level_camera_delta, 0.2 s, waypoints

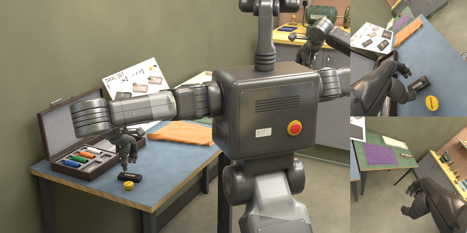R 504 580 1889, 0 100 1, -12 -1 99, 36, tips 15 21 125, 21 72 125, 4 73 125, -12 73 122, -27 75 109. L -183 795 1532, -1 100 1, -30 0 -95, 46, tips 15 -16 124, 24 -77 126, 6 -77 126, -10 -40 66, -21 -39 60. Base. Camera 862, -1 37 93, 100 2 0

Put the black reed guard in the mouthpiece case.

R500500501t500500500i500499500r500500500l500500500 L501502499500500499501t500500500i500499500m500500500r500500500l501500500
